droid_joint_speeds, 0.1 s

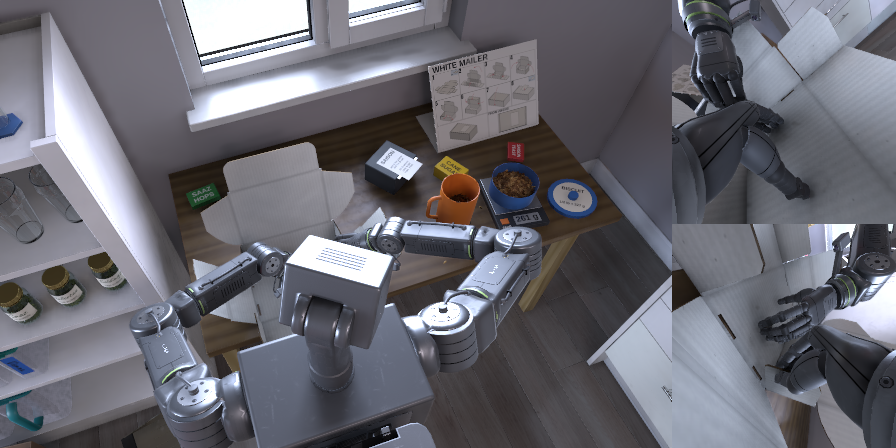R joints 56 59 -86 107 74 -22 -56, 499 -159 51, 54 3 -84, 0 100 4, 0, tips 9 32 103, 16 42 104, 3 43 104, -10 43 102, -23 43 92. L joints 58 22 -87 86 79 -44 -30, 459 -53 13, 1 -4 -100, -7 100 -4, 81, tips 10 11 102, 17 -89 104, 4 -91 106, -11 -90 102, -23 -87 86. Torso joints 705. Base. Camera -223 55 1261, 55 -15 -82, -31 -95 -3

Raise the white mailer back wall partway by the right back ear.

[-0.03, 0.01, 0.00, 0.02, -0.07, 0.01, 0.06, 1.00, 0.000, 0.000, 0.000, 0.000, 0.000, 0.000, 0.000, 0.000, 0.000, 0.000, 0.000, 0.000, 0.000, 0.000, 0.000, 0.01, -0.01, 0.00, -0.01, 0.01, -0.01, 0.00, 0.09, 0.011, -0.004, 0.000, 0.000, 0.000, 0.000, 0.000, 0.000, 0.000, 0.000, 0.000, 0.000, 0.000, 0.000, 0.000, 0.000, 0.000, 0.000, 0.00]
